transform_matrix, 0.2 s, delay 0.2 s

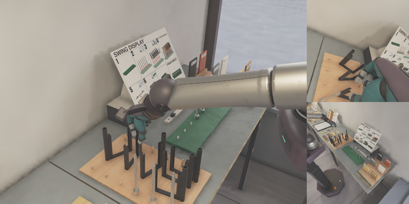R 573 132 238, 2 -4 -100, 69 -72 4, 13, tips 15 27 124, 15 66 125, 6 44 74, -10 40 66, -21 39 60. Base. Camera 393 773 773, 17 -83 -53, -98 -21 1
matrix: 0.725 0.689 0.019 0.573 0.689 -0.724 -0.037 0.132 -0.011 0.040 -0.999 0.238; gripper: 0.013; thumb: 0.015 0.027 0.124; index: 0.015 0.066 0.125; middle: 0.006 0.044 0.074; ring: -0.010 0.040 0.066; little: -0.021 0.039 0.060
base: 0.000 0.000 0.000

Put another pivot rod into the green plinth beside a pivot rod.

matrix: 0.726 0.687 0.020 0.578 0.688 -0.725 -0.032 0.147 -0.007 0.037 -0.999 0.214; middle: 0.006 0.044 0.075
